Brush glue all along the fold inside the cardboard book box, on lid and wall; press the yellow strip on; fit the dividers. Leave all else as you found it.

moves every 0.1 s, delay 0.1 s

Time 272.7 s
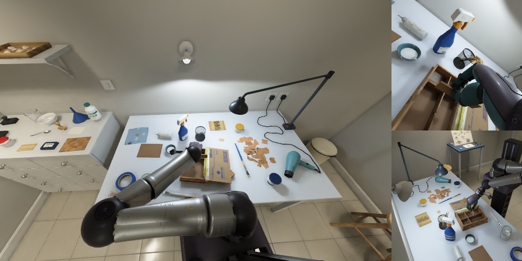C550 R495681351501600504508496600000t515538625i524553626m506553626r490542558l478541552e448597258

R491524476e503516471
R496512488e502507485
Re501500496
hold
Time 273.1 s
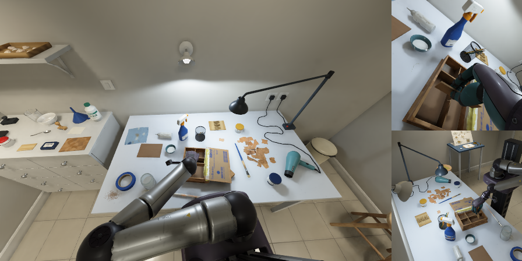C550 R492688343501600504510496599000t515538625i524553626m506553626r490542558l478541552e449603245

hold
hold
hold
R501499501
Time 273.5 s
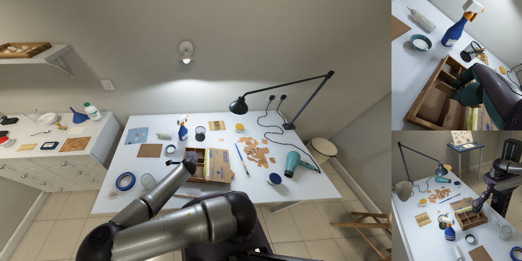C550 R492688343501600504510496599000t515538625i524553626m506553626r490542558l478541552e449602245

hold
R500500501
hold
hold
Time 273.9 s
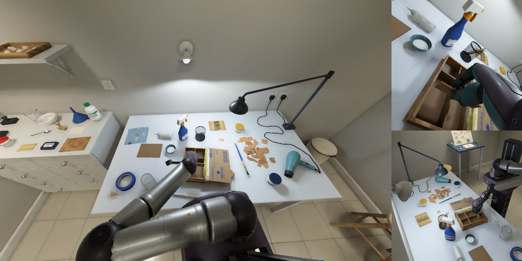C550 R492688343501600504509496599000t515538625i524553626m506553626r490542558l478541552e449602246

hold
R500507499
R499514499
R500519499
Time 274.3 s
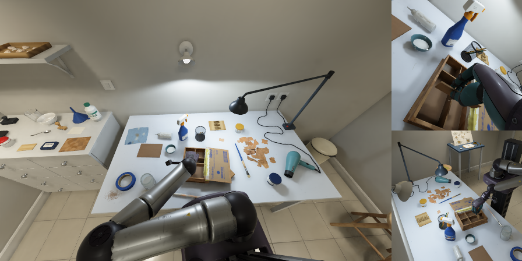C550 R491690343501600504509496599000t515538625i524553626m506553626r490542558l478541552e448604246

R501520499
R503519499e498528497
R503517499e499527496
R502515500e499522496
